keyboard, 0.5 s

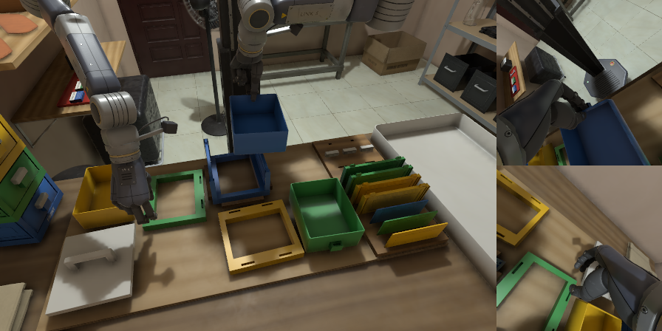R -247 521 394, -4 98 20, 17 20 -96, 34, tips 15 22 125, 24 71 125, 6 71 126, -10 40 66, -21 39 59. L 3 397 677, 0 96 -29, 20 -29 -94, 0, tips 15 -38 124, 24 -51 125, 7 -53 124, -10 -43 55, -22 -42 50. Base. Camera 627, -2 70 71, 100 2 0

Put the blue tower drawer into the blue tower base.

R> x1 L> a64 f26 k1 j2
